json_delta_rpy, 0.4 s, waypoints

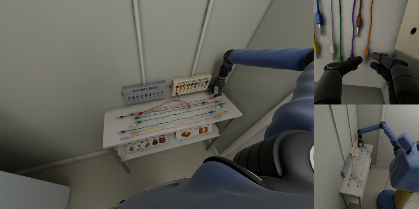R 659 -811 56, -1 0 -100, 100 -8 -1, 22, tips 0 -23 177, 15 21 178, -15 22 178. Base. Head -22 48. Camera 129 -41 790, 62 -25 -75, -37 -93 0

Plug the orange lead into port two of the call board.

{"arm": {"position": {"x": 0.0, "y": 10.8, "z": -28.0}, "rotation": {"roll": 0.0, "pitch": 0.1, "yaw": -2.5}, "grip": 0.00, "thumb": {"thumb_x": 0.0, "thumb_y": 15.1, "thumb_z": -5.7}, "index": {"index_x": 0.0, "index_y": -12.6, "index_z": -4.2}, "middle": {"middle_x": 0.0, "middle_y": -12.2, "middle_z": -4.2}}, "base": {"forward": -0.1, "left": 0.0, "turn_left": 0.0}}
